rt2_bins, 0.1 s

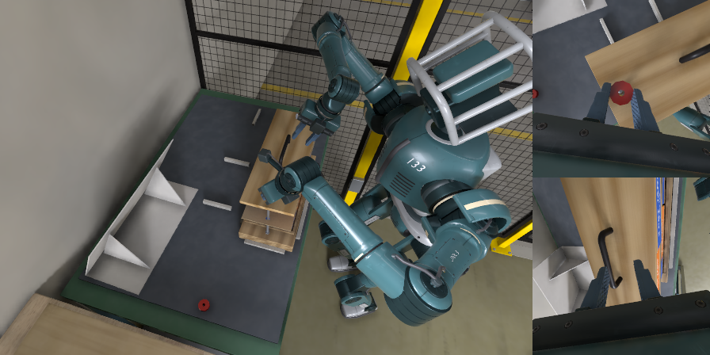R 369 -136 330, 37 -16 -91, -85 33 -40, 36. L 492 27 300, 23 -42 -88, -89 -45 -2, 31. Base. Camera 591 491 985, -11 -60 -79, -99 16 1

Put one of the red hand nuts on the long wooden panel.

0 128 128 128 128 128 128 171 128 128 127 128 128 128 255 128 128 128
